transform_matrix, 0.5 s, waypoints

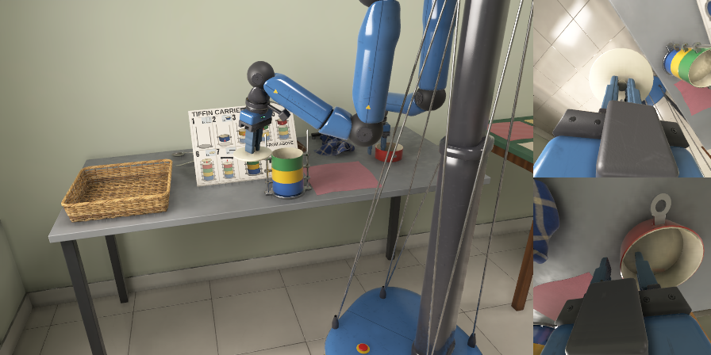R 326 -374 34, 0 0 -100, -77 -64 0, 45. L 390 350 267, 20 0 -98, 2 -100 0, 17. Base. Camera -415 1242 715, 59 -69 -42, -77 -63 -4
right matrix: 0.640 -0.769 -0.004 0.326 -0.769 -0.640 0.002 -0.374 -0.004 0.002 -1.000 0.034; gripper: 0.045
left matrix: 0.979 0.022 0.200 0.390 0.022 -1.000 0.004 0.350 0.200 0.000 -0.980 0.267; gripper: 0.017
base: 0.000 0.000 0.000

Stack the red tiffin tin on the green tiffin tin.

right matrix: 0.640 -0.769 -0.003 0.326 -0.769 -0.640 0.002 -0.374 -0.003 0.001 -1.000 0.034; gripper: 0.000
left matrix: 0.979 0.022 0.201 0.389 0.022 -1.000 0.004 0.349 0.201 0.000 -0.980 0.268; gripper: 0.000
